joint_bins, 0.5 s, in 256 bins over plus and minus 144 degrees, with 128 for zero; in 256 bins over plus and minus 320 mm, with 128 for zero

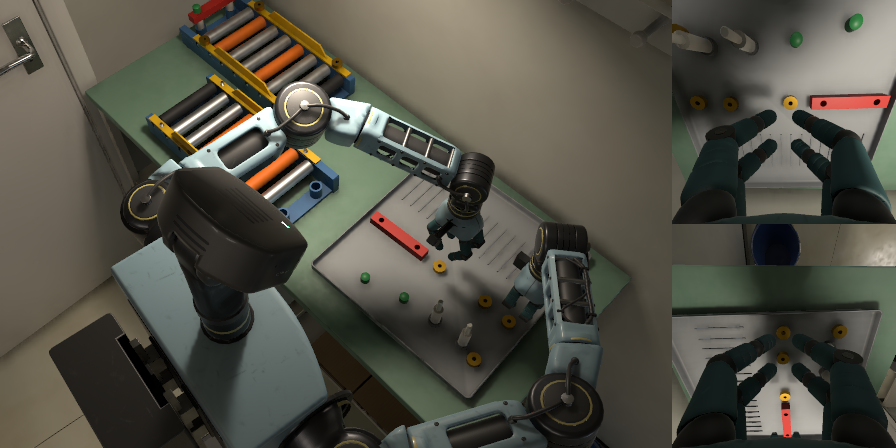R joints 94 30 -104 75 96 -79 -143, 558 -163 124, 0 0 -100, -99 -13 0, 16, tips 18 -16 131, 19 16 131, -19 16 131, -19 -16 131. L joints 99 7 -114 68 -72 73 153, 534 13 125, 0 0 -100, -13 99 0, 15, tips 19 16 131, 19 -15 131, -19 -15 130, -19 16 131. Torso joints 726. Base. Camera -53 -368 1264, 32 42 -85, 79 -61 0

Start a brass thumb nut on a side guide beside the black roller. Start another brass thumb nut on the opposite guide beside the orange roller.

128 129 128 128 128 128 128 36 128 128 128 128 128 128 128 128 128 128 128 128 128 127 128 127 128 128 128 36 128 128 128 128 128 128 128 128 128 128 128 128 128 128 128 128
